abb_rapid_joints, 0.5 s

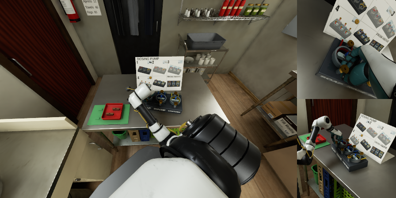R joints 8 8 111 -21 -95 49, 429 -348 105, 1 1 -100, 58 -82 0, 17, tips 13 30 124, 24 62 125, 7 62 124, -10 42 56, -22 42 51. Torso joints 444. Base. Head -40 50. Camera 50 -53 682, 49 -41 -77, -64 -77 0
MoveAbsJ [7.9,8.2,110.7,-21.1,-94.9,49.2], vmax, fine, tool0;
g_MoveTo 16.9;
Set_thumb [12.9,30.4,124.1];
Set_index [24.3,62.2,125.4];
Set_middle [6.9,62.4,124.1];
Set_ring [-9.7,42.3,55.9];
Set_little [-21.8,41.6,50.8];
Set_torso [443.9];
Set_base [0.0,0.0,0.0];
Set_head [-40.0,49.9];

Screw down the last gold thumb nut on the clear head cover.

MoveAbsJ [20.2,1.8,92.5,-38.6,-112.4,82.1], vmax, fine, tool0;
g_MoveTo 1.8;
Set_thumb [20.8,57.4,113.1];
Set_index [21.3,46.5,119.5];
Set_middle [6.1,52.0,119.4];
Set_ring [-10.7,43.3,55.9];
Set_little [-21.2,41.1,51.1];
